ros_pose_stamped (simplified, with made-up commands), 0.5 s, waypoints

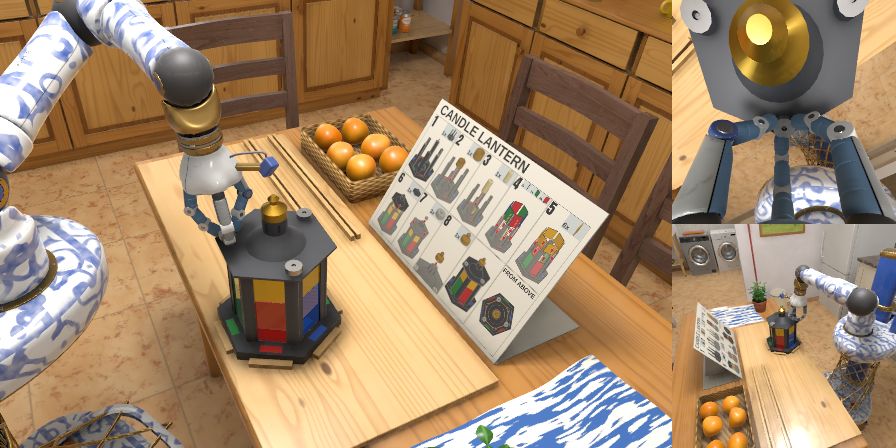R 306 -249 204, 7 -11 -99, -100 1 -7, 18, tips 0 -17 145, 15 9 145, -15 5 145. Base. Camera -148 -806 763, 63 48 -61, 62 -78 3
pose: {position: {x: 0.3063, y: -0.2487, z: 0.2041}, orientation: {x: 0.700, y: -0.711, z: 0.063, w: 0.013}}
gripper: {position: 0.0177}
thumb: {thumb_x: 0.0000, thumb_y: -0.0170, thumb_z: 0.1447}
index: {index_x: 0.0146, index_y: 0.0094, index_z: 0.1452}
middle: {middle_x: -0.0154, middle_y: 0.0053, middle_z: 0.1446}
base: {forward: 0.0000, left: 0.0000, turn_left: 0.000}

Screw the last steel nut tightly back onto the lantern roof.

pose: {position: {x: 0.3055, y: -0.2530, z: 0.2053}, orientation: {x: 0.419, y: -0.906, z: 0.065, w: -0.006}}
gripper: {position: 0.0217}
thumb: {thumb_x: 0.0000, thumb_y: -0.0196, thumb_z: 0.1444}
index: {index_x: 0.0165, index_y: 0.0099, index_z: 0.1454}
middle: {middle_x: -0.0177, middle_y: 0.0059, middle_z: 0.1449}
